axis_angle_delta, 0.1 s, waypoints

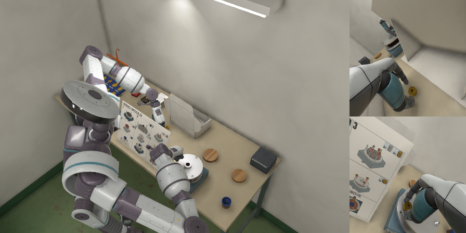R 402 127 937, 0 2 -100, 77 64 1, 9, tips 14 37 154, 30 77 156, 9 55 88. L 315 476 845, 0 0 -100, -42 91 0, 25, tips 21 -26 153, 22 -89 155, 9 -54 93. Base. Camera 388 -939 2440, 2 69 -72, 100 -7 -4

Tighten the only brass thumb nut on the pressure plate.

right position: 0.0 0.0 0.0; rotation: 0.35 0.93 -0.10 0.5; gripper: 0.7; thumb: 0.8 -0.3 -0.1; index: -0.7 0.4 -0.1; middle: 0.0 0.0 -0.1
left position: 0.0 0.0 0.1; gripper: 2.5; thumb: 0.0 0.0 0.0; index: 0.0 0.1 0.0; middle: 0.0 0.0 0.0
base: 0.0 0.0 0.0
